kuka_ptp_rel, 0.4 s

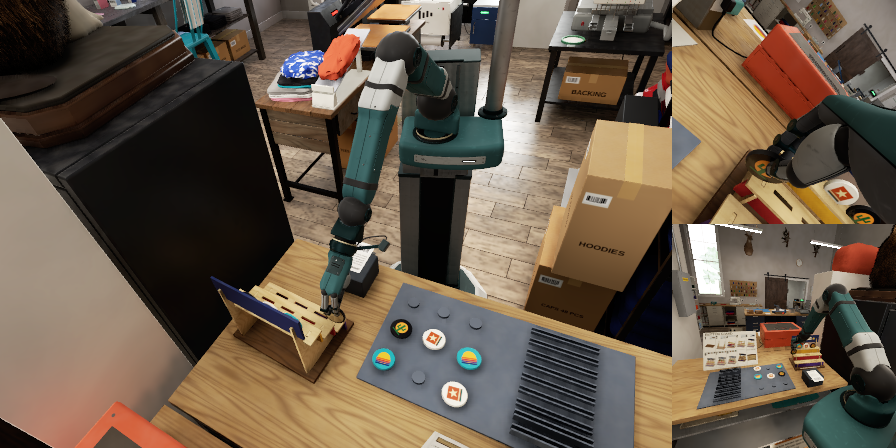R joints 18 41 102 -11 -6, 676 -191 1051, 16 -12 -98, 95 -23 19, 2, tips 15 38 125, 24 55 126, 7 56 126. Torso joints 782. Base. Camera 1194 41 1845, -69 -26 -68, -23 96 -13

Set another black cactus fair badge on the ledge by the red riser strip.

PTP_REL {A1 5.22, A2 2.98, A3 -2.93, A4 -2.31, A5 -1.31}
GRIP(0.0)
